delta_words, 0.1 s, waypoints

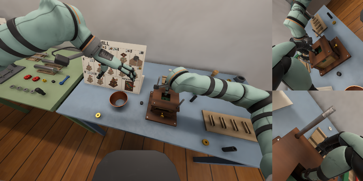R 172 412 310, 5 100 -4, 22 2 97, 41, tips 15 16 107, 18 70 106, 3 70 107. L -76 253 242, 0 100 0, -100 0 7, 81, tips 13 27 93, 17 -105 94, 3 -106 95. Base. Head 0 43. Camera 515, 0 80 60, 100 0 0

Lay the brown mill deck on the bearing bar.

R down 1 tipaway 0 close 14t499503499i500496500m500496500 L right 1 tipaway 0t500500500m500500500 B500500500 E499499
